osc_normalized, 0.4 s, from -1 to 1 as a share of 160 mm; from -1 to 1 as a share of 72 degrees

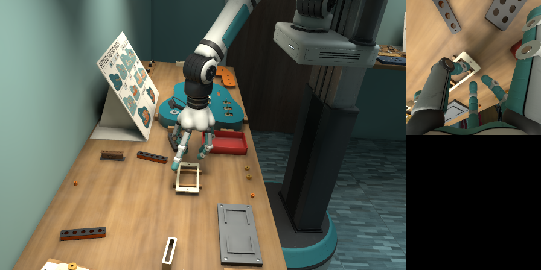R 526 465 64, 0 0 -100, -98 20 0, 35, tips 0 -25 146, 113 -37 129, 15 21 146, -15 20 147, -113 -37 129. Base. Camera 615 1317 600, -11 -87 -49, -99 9 7

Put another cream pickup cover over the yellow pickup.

[0.001, -0.005, 0.003, 0.000, 0.000, 0.000, 0.57, 0.000, 0.000, 0.000, 0.000, 0.000, 0.000, 0.000, 0.000, 0.000, 0.000, 0.000, 0.000, 0.000, 0.000, 0.000, 0.020, 0.103, 0.000]
